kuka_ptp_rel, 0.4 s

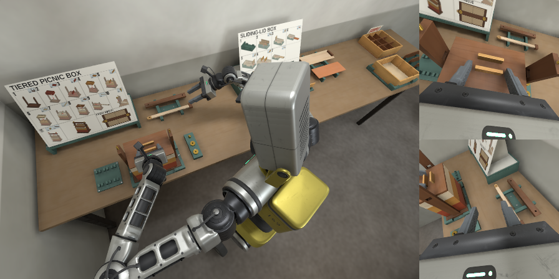R joints 56 44 -48 104 -103 56 -8, 538 -91 216, 47 67 -57, 82 -57 0, 52. L joints 71 78 -77 137 -136 52 54, 448 218 192, 74 -26 -62, -33 -94 0, 72. Torso joints 418. Base. Camera 38 321 958, 32 -37 -87, -69 -72 6

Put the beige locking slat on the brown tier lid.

R: PTP_REL {A1 -0.99, A2 0.03, A3 0.17, A4 -3.08, A5 3.18, A6 -0.60, A7 -5.72}
L: PTP_REL {A1 1.49, A2 1.20, A3 1.35, A4 1.24, A5 3.18, A6 1.14, A7 -1.18}
